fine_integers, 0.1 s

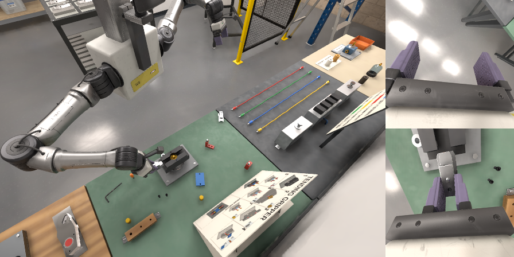R 416 -358 117, 13 35 -93, 94 -35 0, 19. L 299 468 295, 38 4 -92, 16 -99 3, 94. Base. Camera 756 -530 868, -33 49 -81, 83 56 0
41642,-35771,11679,-23727,-16413,-4654,1884,29896,46787,29521,-30671,-2599,-6094,9400,0,0,0

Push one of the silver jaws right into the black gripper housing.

41642,-35786,11606,-23738,-16387,-4665,0,29912,46762,29503,-30674,-2599,-6093,9400,-2,-7,1
